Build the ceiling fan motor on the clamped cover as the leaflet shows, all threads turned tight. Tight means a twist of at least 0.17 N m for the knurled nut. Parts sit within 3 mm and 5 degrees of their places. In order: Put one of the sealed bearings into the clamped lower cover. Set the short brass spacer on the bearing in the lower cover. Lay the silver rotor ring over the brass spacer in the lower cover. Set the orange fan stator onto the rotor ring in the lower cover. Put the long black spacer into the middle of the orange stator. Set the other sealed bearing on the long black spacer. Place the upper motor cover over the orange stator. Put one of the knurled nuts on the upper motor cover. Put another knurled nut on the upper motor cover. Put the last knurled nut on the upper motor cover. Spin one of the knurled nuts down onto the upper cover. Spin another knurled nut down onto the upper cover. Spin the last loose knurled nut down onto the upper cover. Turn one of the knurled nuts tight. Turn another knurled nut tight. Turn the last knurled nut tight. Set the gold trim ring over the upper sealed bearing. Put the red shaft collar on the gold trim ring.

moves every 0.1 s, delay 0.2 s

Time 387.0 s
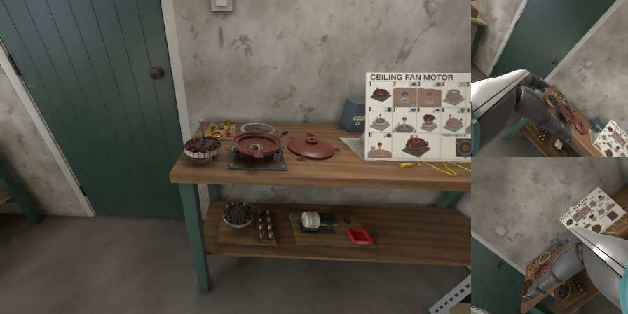C530 R564491294421519559560506579096t515488623i521606624m504606625e634536245 L440494264578517560562490422096t515512623i521394624m504394625e369537219 E489530

hold
R500498499 L500498499
R500494498e501494497 L500494498e500494492
R501488498e501489495 L500488498e499489486
R501483497501500500500e501484494 L501483497501500500500e500484484
R500479499e502479490 L501479499e501481489
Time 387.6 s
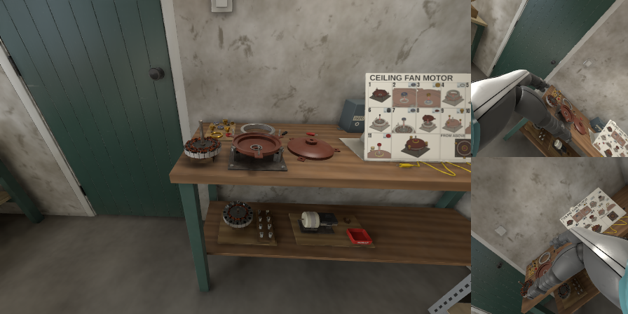C530 R564491294421518559560506580096t515488623i521606624m504606625e634536245 L439494265578517560562490422096t515512623i521394624m504394625e369537217 E489530

R500474499e502473485 L500475499e503477494
R500478498e502476487 L500477498e502480495
R500481499e502479490 L500480499e502482494
R500481500e502479490 L500481500e502483493
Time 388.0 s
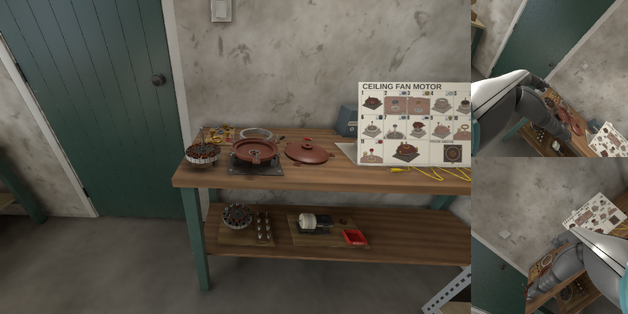C530 R563489298421518559560505580096t515488623i521606624m504606625e634535245 L439492268578516560562490422096t515512623i521394624m504394625e369537218 E489530

R500481500e502479490 L500482500e502483492
R500482500e502480491 L500482500e502483493
R500482500e502480491 L500482500e502483493
R500482500e502479490 L500482500e502483494
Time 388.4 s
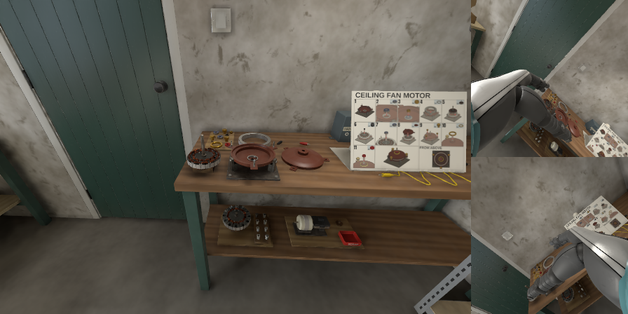C530 R563490302421518559560505580096t515488623i521606624m504606625e634534245 L438493272578516560562490422096t515512623i521394624m504394625e368538220 E489530

R500482500e502480491 L500483500e502484493
R500483500e502480491 L500482500e502484494
R500482500e502479491 L500482500e502483493
R500480500e502476489 L500480500e502481495
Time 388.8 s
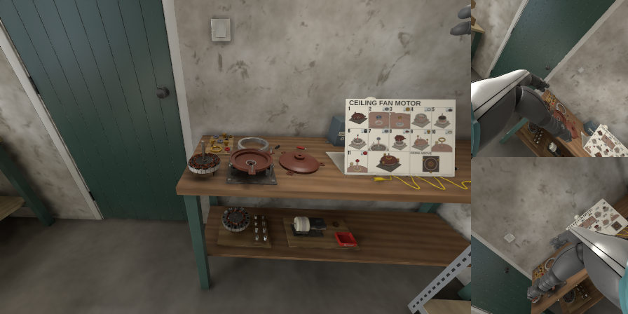C530 R562490306421518559560506580096t515488623i521606624m504606625e633533246 L437493277578516560562490422096t515512623i521394624m504394625e368539222 E489530

R500480501e501475489 L500480501e502481495
R500481501e501476489 L500481501e502482496
R500482500e501478490 L500482501e502484496
R500482500e501478491 L500483500e502484496
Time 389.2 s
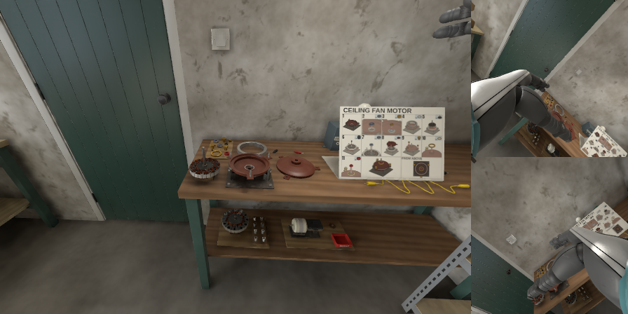C530 R560491312421518559560506580096t515488623i521606624m504606625e633530245 L436494282578516560562490422096t515512623i521394624m504394625e368539224 E489530

R500483501e501479491 L500483500e502484495
R500485501e501479491 L500484501e502485496
R500483501e501477491 L500483501e502484496
R500480501e501474490 L500481501e502482496
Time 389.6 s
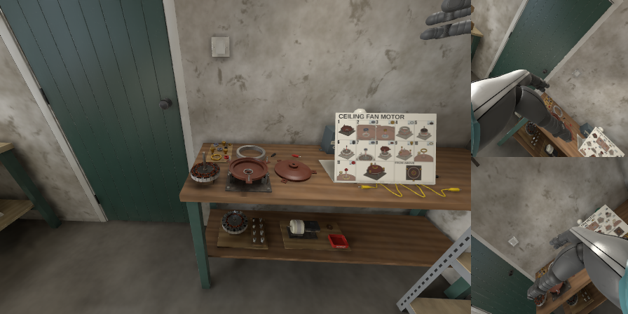C530 R560491315421518559560506580096t515488623i521606624m504606625e633529245 L435494286578516560562490422096t515512623i521394624m504394625e368540226 E489530

R500481501e501474490 L500481501e502482496
R500482501e501474491 L499482502e502482496
R500484501e501477494 L499484502e501483493
R499489502e501482496 L500489501e501487494
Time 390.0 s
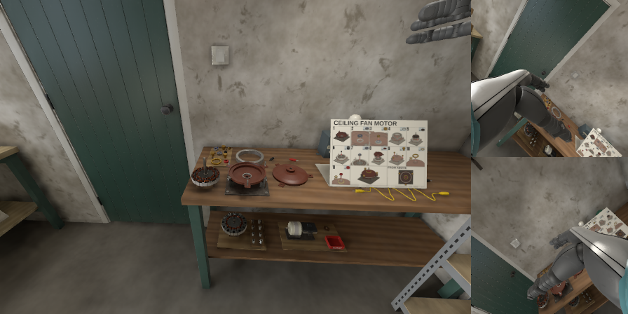C530 R559492320421518559560506580096t515488623i521606624m504606625e632527245 L434496291578516560562490422096t515512623i521394624m504394625e368542229 E489530

R499495502499500500500 L500495501499500500500
R500499502
L499500501
hold
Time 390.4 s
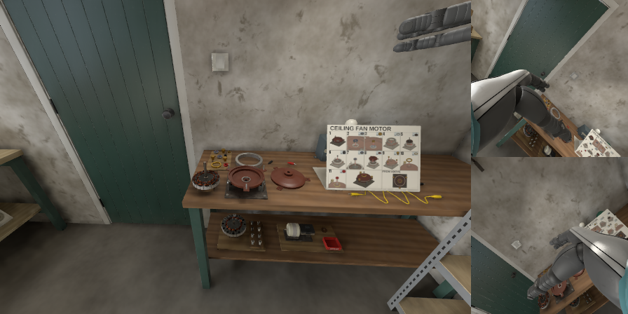C530 R558494323421519559560506579096t515488623i521606624m504606625e632527246 L434498293578517560562490422096t515512623i521394624m504394625e368544230 E489530

hold
L500499500
hold
B505501498
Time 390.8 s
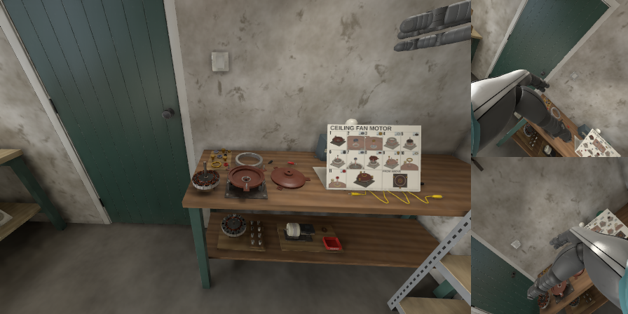C530 R558494323421519559560506579096t515488623i521606624m504606625e632527246 L433497293578517560562489422096t515512623i521394624m504394625e368544230 E489530

B513502495
B523503492
B532503490
B540504487
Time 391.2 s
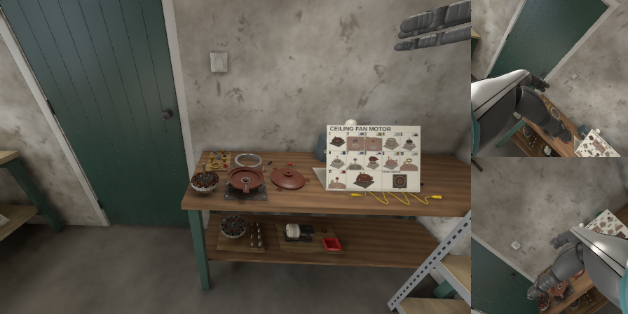C530 R558494323421519559560506579096t515488623i521606624m504606625e632527246 L433497293578517560562490422096t515512623i521394624m504394625e368544230 E489530

B548505483
B554506481
B559507480
B563507478
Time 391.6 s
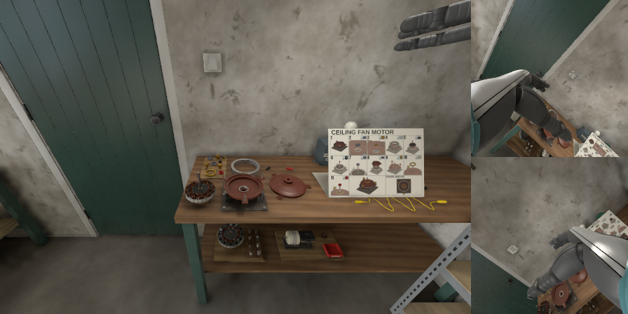C530 R558494323421519559560506579096t515488623i521606624m504606625e632527246 L433497293578517560562490422096t515512623i521394624m504394625e368544230 E489530

B566507477
B568507476
B569507476
B567507477
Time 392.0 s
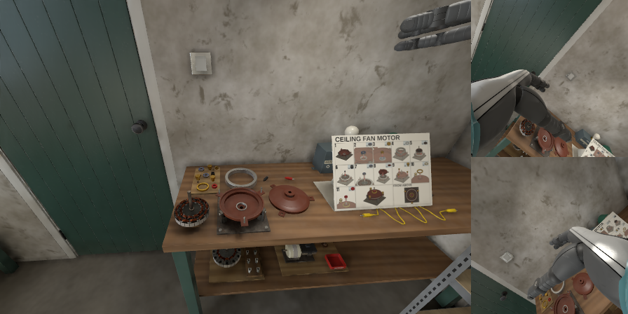C530 R558494323421519559560506579096t515488623i521606624m504606625e633527243 L433497293578517560562489422096t515512623i521394624m504394625e369544225 E489530

B564507478
B561507479
B557507480
B550506483
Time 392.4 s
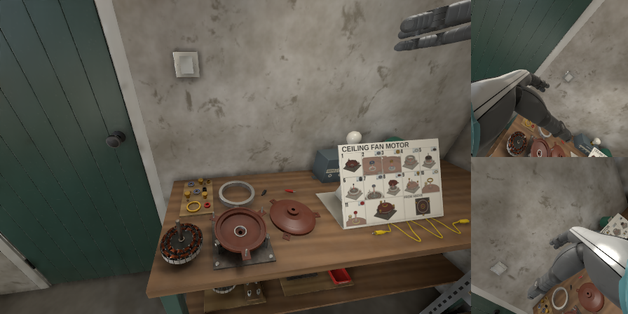C530 R558494323421519559560506579096t515488623i521606624m504606625e633527243 L433497293578517560562489422096t515512623i521394624m504394625e369544225 E489530

B543505485
B535504488
B527503490
B518502494
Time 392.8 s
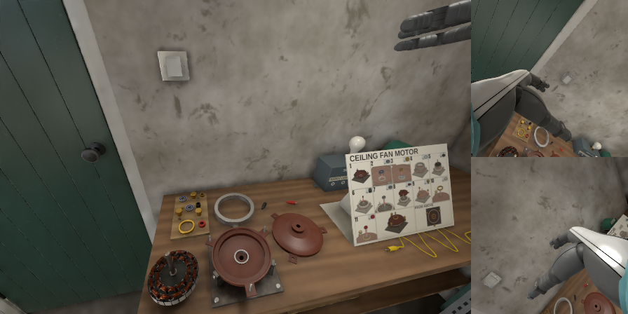C530 R558494323421519559560506579096t515488623i521606624m504606625e632527245 L433497293578517560562489422096t515512623i521394624m504394625e368544230 E489530

B508501497
hold
hold
hold
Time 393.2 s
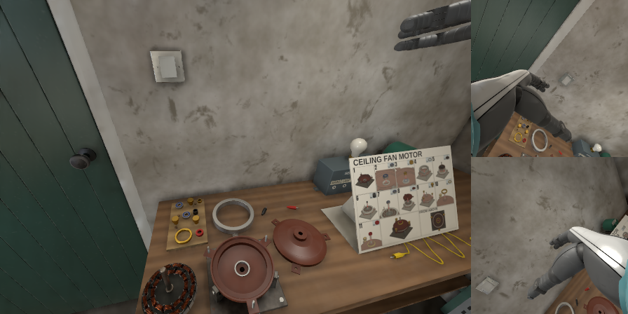C530 R558494323421519558560506579096t515488623i521606624m504606625e632526245 L433497293578517560562489422096t515512623i521394624m504394625e368543229 E489530

hold
hold
hold
hold
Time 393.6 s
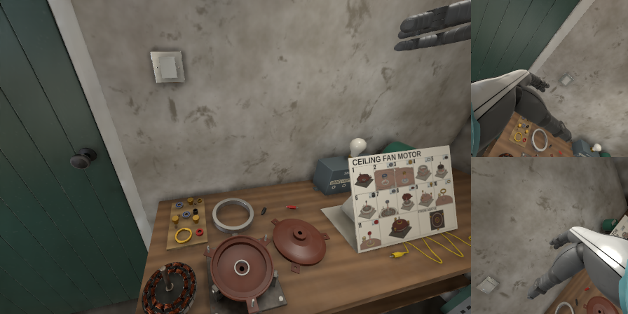C530 R558494323421519559560506579096t515488623i521606624m504606625e632527246 L433497293578517560562489422096t515512623i521394624m504394625e368544230 E489530

hold
E503504
E518521
E537542
E547554
E539545
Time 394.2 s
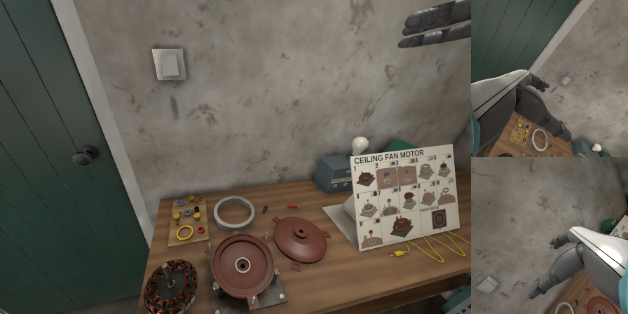C533 R562493321423519562563506577096t515488623i521606624m504606625e632525241 L436496296580517557559489420096t515512623i521394624m504394625e369542235 E491532

hold
hold
hold
hold
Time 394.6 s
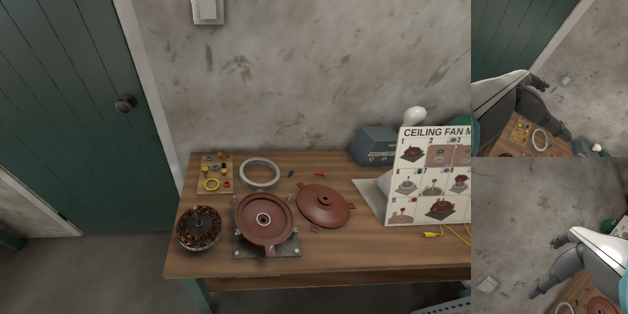C542 R575489312434519572574506567096t515488623i521606624m504606625e633521222 L447492306588517544546489412096t515512623i521394624m504394625e371538256 E499542

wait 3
Lm500503500
Li498500500m500520498
Li496500500m500547483
Li495500500m502556459
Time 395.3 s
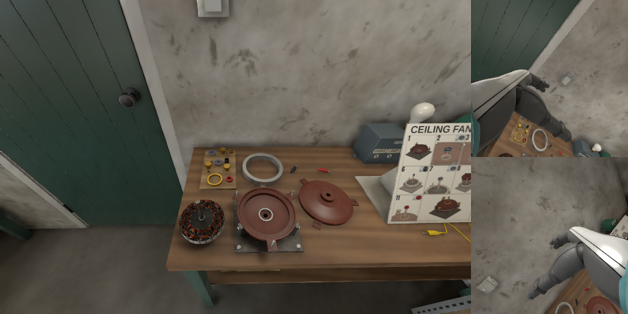C543 R576489311434519573575506566096t515488623i521606624m504606625e633521221 L448492307588517543545489412096t515512623i521394624m504396625e372538258 E500543

Lm502540454
Li498500500m502516467
hold
Lm500500495
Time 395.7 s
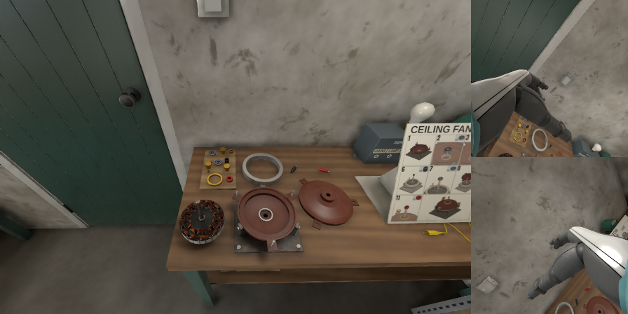C543 R576489311434519573575506566096t515488623i521606624m504606625e633521221 L448492307588517543545489412071t515512623i516396624m506456579e372538258 E500543

hold
Rm500497500
Ri498500500m500480498
Ri496500500m500453483
Ri495500500m502444459
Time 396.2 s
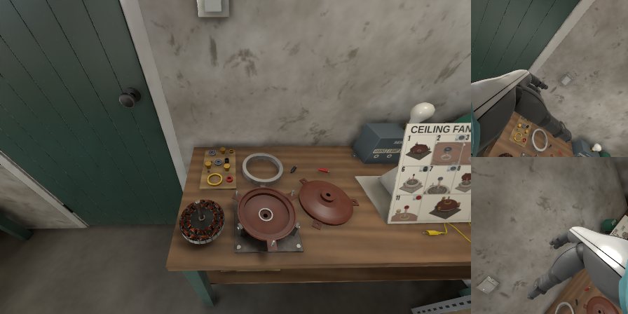C543 R576489311434519573575506566096t515488623i521606624m504606625e633521221 L448492307588517543545489412072t515512623i516395624m506456574e372538258 E500543

Rm502460454
Ri498500500m502484467
hold
Rm500500495
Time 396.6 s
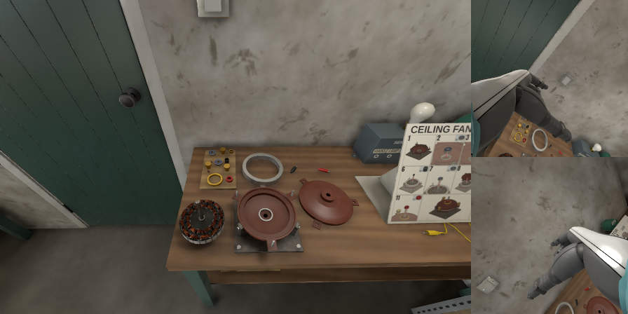C543 R576489311434519573575506566073t515488623i516605624m506547589e633521221 L448492307588517543545489412072t515512623i516395624m506456574e372538258 E500543

Rt500501500i499499500 Lt500499500i500501500
R499508502499499499500t500506501i499493501 L499507502500500501500t500494502i499506502
R499518504498499498500t500512501i500489501 L496518505499499503500t500488501i499511501
R499531508497498496500t500514500i500486498 L493530509498499505500t500486500i500515498
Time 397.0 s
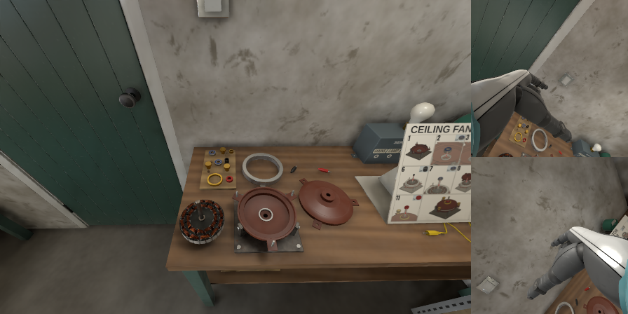C543 R576489311434519573575506566070t515489623i515604624m506544574e633522221 L448492307588517543545490412070t515511623i516396624m506456574e371539257 E500543

R498540510497497495500t500513496i500487492 L491539511498499506500t500489498i500512496
R498546513496496494500t500512489i500487485 L490545514497498507500t500491493i500510489
R498548515495496493500t500512483i501489485e496562543 L489546516497498508500t500489487i501511485
R499549516495496493500t500509486i500496492e491552526 L488546516497498508500t500489485i501510487e490483452
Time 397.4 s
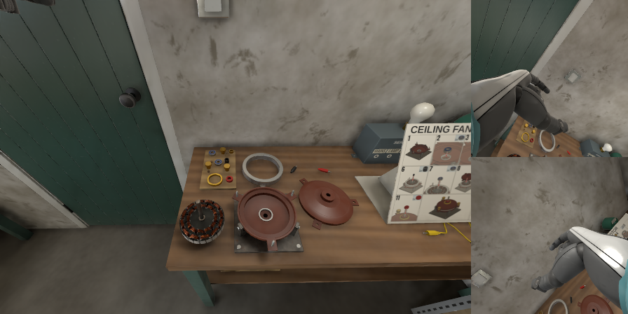C543 R576501314433525570573505568047t515503623i515588622m506544574e635533230 L445503310587523544547491412048t515497624i515411623m506456574e368543249 E500543

R499548515495496494500t500505492i501497496 L488547515497498508500t500496491i501503493
R499549514495496494500t499502500i500499500 L489548515497498508500t500495494i500502498
R499551515495497493500t500501499i500500499 L490550516497499508500i500502499
R498552515495497493500t500502499i500498499 L490550515497498507500t500500499i500501500
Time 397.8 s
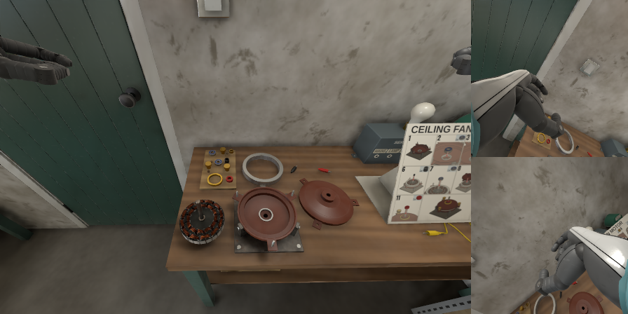C543 R575521320432535564569503572030t516516607i516578608m506544574e632557243 L440523317582534545551492414030t516485609i516423608m506456574e364537230 E500543

R496552514495496493500t501507498i501493498m500500498 L490550513497498507500t500500499
R495552511495496494500t501500500i500499500m500499500 L490550511497498508500t500499499
R495553510496496494500t500499500 L491551511497498508500
R494552508496496494500m500500501 L492551510497498508500t500499500
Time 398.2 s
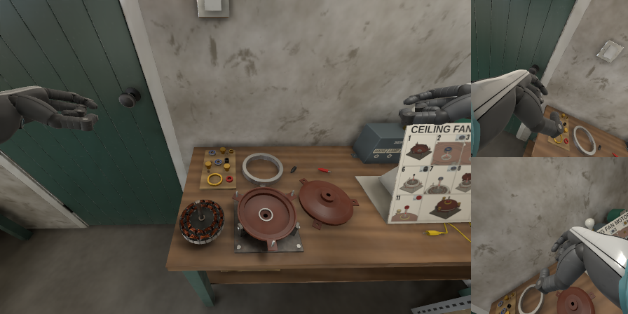C543 R574546326433548557565501576023t516520606i517573607m506544573e626575240 L435547324576546545553495416028t516484607i516424608m506456574e365533227 E500543

R494552507495496493500 L492550510497498508500
R494551507495497493500e494511489 L492549509497498508500
R494549508495497494500 L493547509497498508500
R495542507496497495500 L494540508498498507500
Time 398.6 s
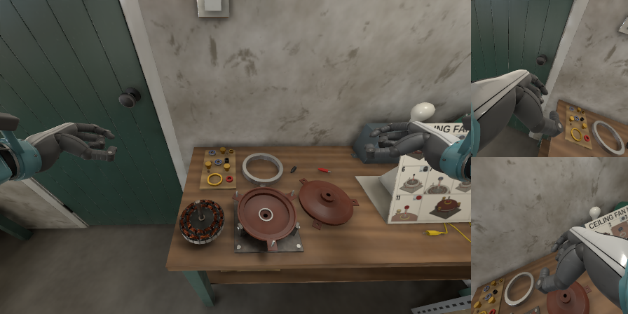C543 R571568330434557549560500580026t516518606i516576608m506544574e623582235 L432569328569557545556497417027t516482607i516424608m506456574e364542231 E500543

R497533506497497496500 L495532507498499505500
R498519503 L496519505499499503500
R499507501 L498507502
L500501500
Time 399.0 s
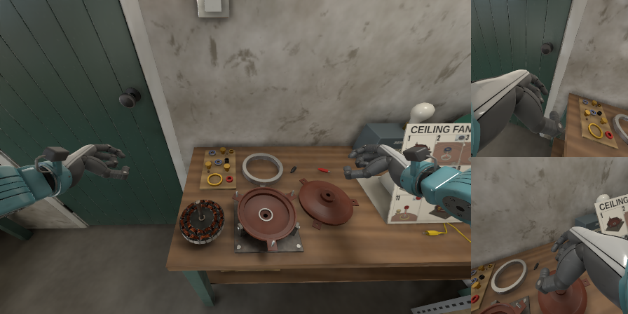C543 R569585332437564543557500582027t516518606i516576608m506544574e621586233 L429585331563564544557500418027t516482607i516424608m506456574e365550234 E500543

hold
hold
R500501500 L500501500
R500508501499500499500e493516502 L500507500e500508501
R500517501e487532503 L500517501499500500500e500517502
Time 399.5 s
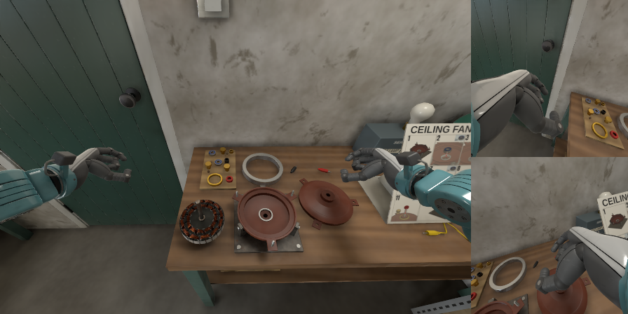C543 R569586332437564544557500582027t516518606i516576608m506544574e620586233 L429586331562564545558500419027t516482607i516424608m506456574e365551235 E500543

R500524501e485540502 L500525501e500523502
R500525501e486539501 L500525501e499522502
R500521500e487536502 L500521500e498516501
R500513499501500500500e490531505 L500513499e498508502
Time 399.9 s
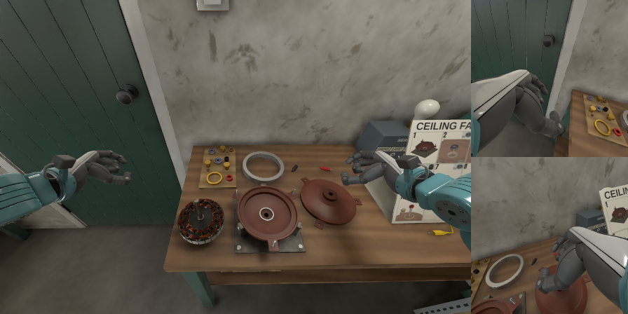C543 R569587330437565543557501582027t516518606i516576608m506544574e616591232 L429587329563565544558499419027t516482607i516424608m506456574e365552233 E500543

Re492520505 L500504499501500500500e498502500
R500499499
hold
hold
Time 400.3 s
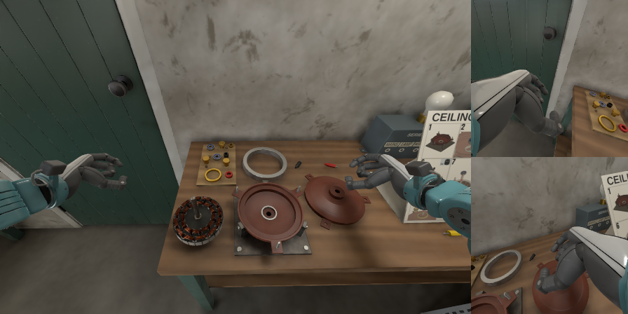C543 R569585326437565543557500582027t516518606i516576608m506544574e612596229 L429585325562564544558500419027t516482607i516424608m506456574e365548229 E500543

R500502501
Li500501500
L504502505500501501500t500498500i500502500
L512506513499503504500t501496499i501504499m500500498
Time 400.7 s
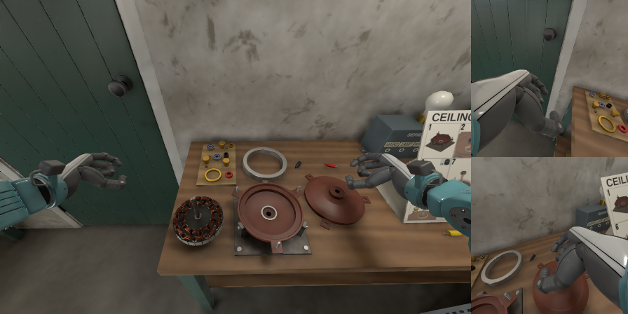C543 R570585326437564543557500582027t516518606i516576608m506544574e611596230 L429585325562564545558500419027t516482607i516424608m506456574e365548230 E500543

L523511523497507507500t500498500i500501500m500501500
L533514531496510509500t501500500m500500501
L539515536496511511500t500501500
L540516537496511512500t500501500
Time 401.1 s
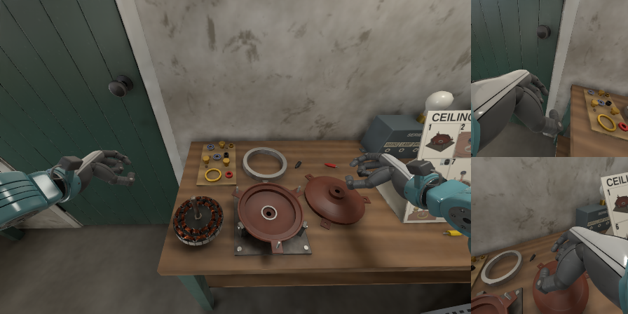C543 R570585326437565543557500582027t516518606i516576608m506544574e611596230 L435589332561570539552501415022t516479606i517427607m506457573e372570241 E500543

L540516537496511512500
L540516537496512511500
L540516538496512511500
L539517538497511511500
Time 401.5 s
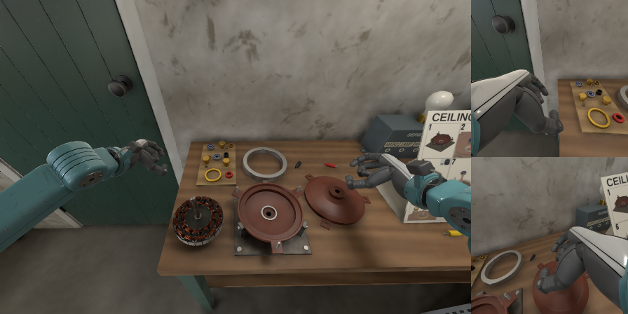C543 R570585326437565543557500582027t516518606i516576608m506544574e611596230 L452596347553581524537503407024t516480606i516426608m506456574e389580264 E500543

L538517537497510511500
L538517537497510511500
L533515533497509510500
L526512526498507508500
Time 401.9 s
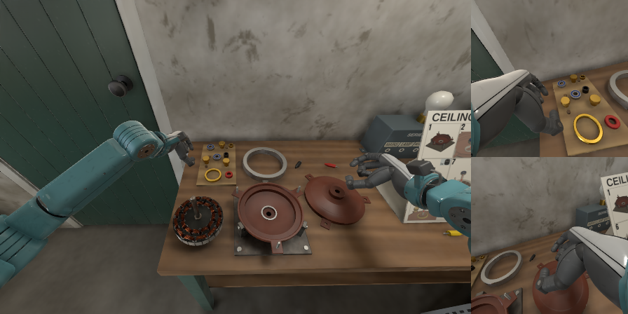C543 R570585326437565543557500582027t516518606i516576608m506544574e611596230 L468603362542590510521502402024t516480606i516426608m506456574e408578281 E500543

L515508516499504504500
L505504507
L500501502500500500500
hold
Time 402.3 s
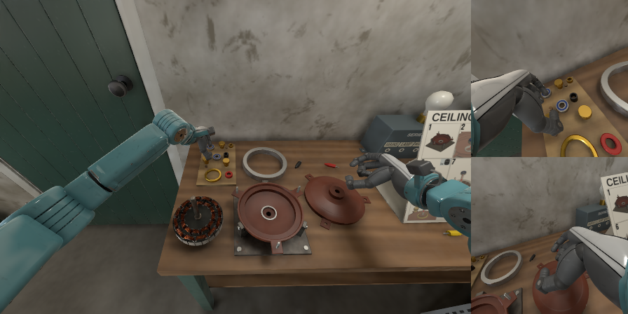C543 R570585326437565543557500582027t516518606i516576608m506544574e611596230 L477608371534594504511500401024t516480606i516426608m506456574e419575287 E500543

hold
L507504501
L513509501
L513512501
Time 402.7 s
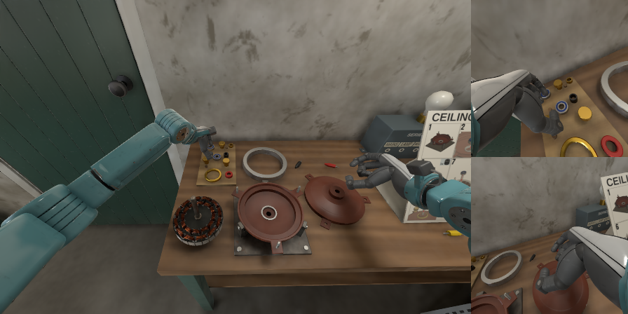C543 R570585326437564543557500582027t516518606i516576608m506544574e611596230 L477608372534594504511500401024t516480606i516426608m506456574e420575288 E500543

L508513501
L503513501e502502499
L501514500
L500513500
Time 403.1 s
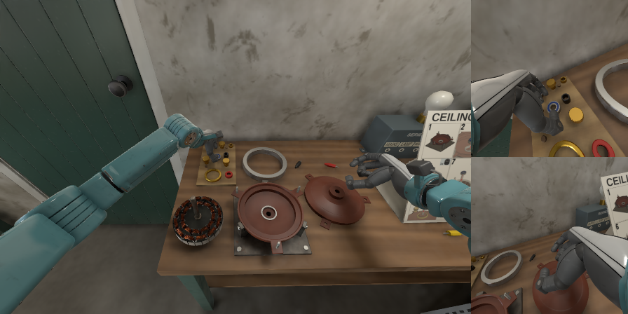C543 R570585326437564543557500582027t516518606i516576608m506544574e611596230 L482613372534594503511500401024t516480606i516426608m506456574e423576288 E500543

L500513499
L500508500
hold
Li500499500
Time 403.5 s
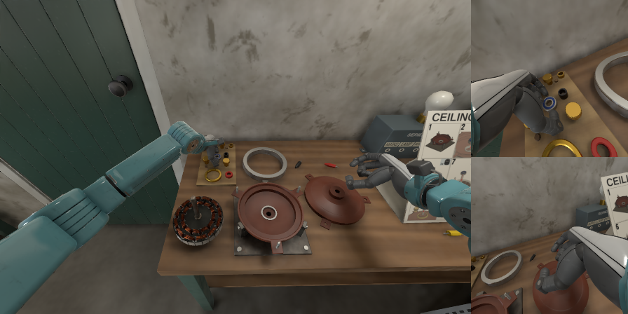C543 R570585326437564543557500582027t516518606i516576608m506544574e611596230 L482618372534594504511500401024t516481606i516426607m506456574e424578287 E500543

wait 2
Lt501496500i501504500
hold
Li500505500
Li500504500
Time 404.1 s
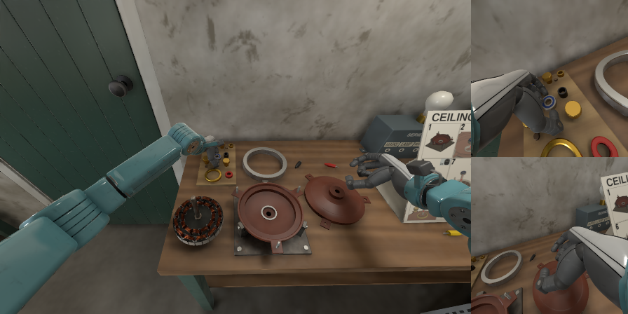C543 R570585326437564543557500582027t516518606i516576608m506544574e611596230 L482618372534594503511500401022t517479606i517428607m506456574e424578287 E500543

Lt500497501i500504501
Li501504501
Lt499499500i500500501
Li500502499m500500499
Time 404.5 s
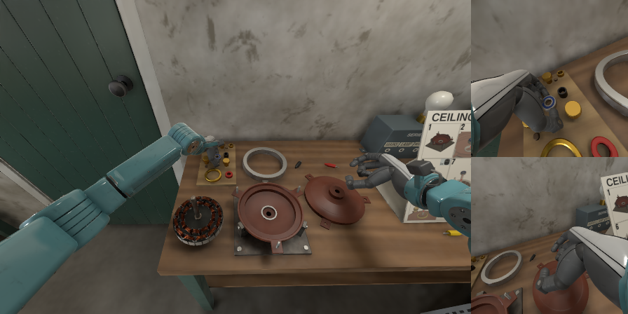C543 R570585326437564543557500582027t516518606i516576608m506544574e611596230 L482618372534594504511500401017t517476607i517433608m506456574e424578288 E500543

Lt499498499i500503498m500500497
Lt500498499
Lt500496499i501504499m500500497
Lm500500497
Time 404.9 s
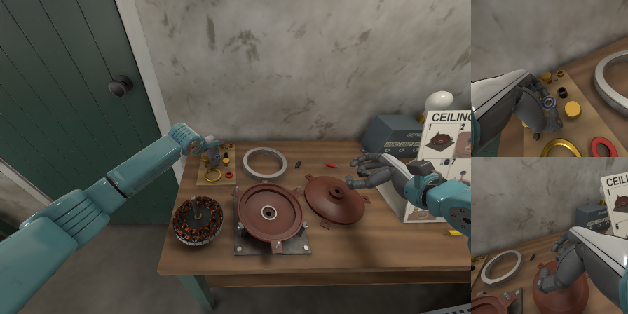C543 R570585326437564543557500582027t516518606i516576608m506544574e611596230 L482618372534594504511500401016t517476606i517433607m506456572e424578287 E500543

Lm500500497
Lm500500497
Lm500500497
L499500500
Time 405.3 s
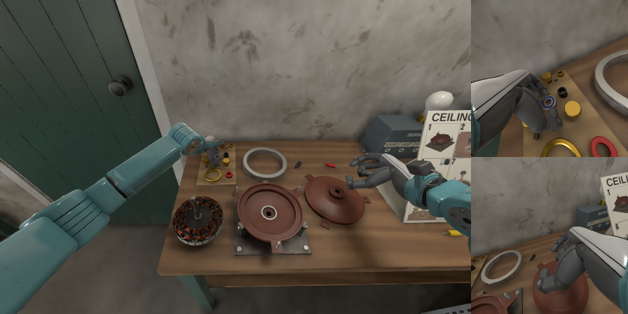C543 R570585326437564543557500582027t516518606i516576608m506544574e611596230 L482618372534594504511500401015t518475606i518433608m506456569e424578287 E500543

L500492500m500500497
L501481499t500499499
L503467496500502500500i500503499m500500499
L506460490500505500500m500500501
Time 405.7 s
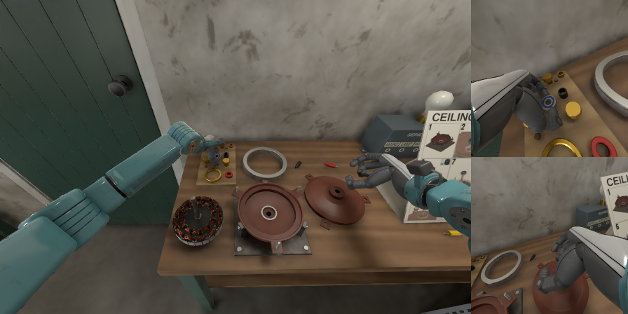C543 R570585326437564543557500582027t516518606i516576608m506544574e611596230 L482616372534594504511500401015t517475606i518433608m506456566e424578287 E500543

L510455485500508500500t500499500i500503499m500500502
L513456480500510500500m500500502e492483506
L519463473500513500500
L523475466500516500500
